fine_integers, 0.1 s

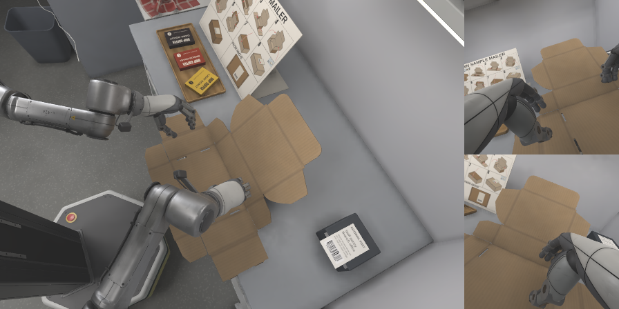R 500 -122 873, 0 27 -96, 100 -4 -1, 71, tips 12 8 133, 25 95 135, 6 96 135, -12 97 131. L 467 98 887, 28 -32 -91, -96 -10 -26, 42, tips 14 -22 135, 25 -80 136, 7 -80 136, -11 -80 131. Base. Camera 362 -311 1622, 26 34 -90, 90 -42 10
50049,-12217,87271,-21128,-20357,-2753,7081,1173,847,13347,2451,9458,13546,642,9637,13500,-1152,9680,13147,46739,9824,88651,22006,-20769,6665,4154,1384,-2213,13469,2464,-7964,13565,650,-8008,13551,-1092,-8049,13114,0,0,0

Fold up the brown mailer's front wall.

50345,-11868,86600,-20976,-20254,-2752,5168,1372,1944,13398,2451,8413,13546,641,8529,13500,-1153,8574,13146,42633,7313,88291,23115,-21144,6607,4732,1318,-1933,13465,2462,-8246,13562,648,-8246,13549,-1090,-8282,13109,11,-4,0
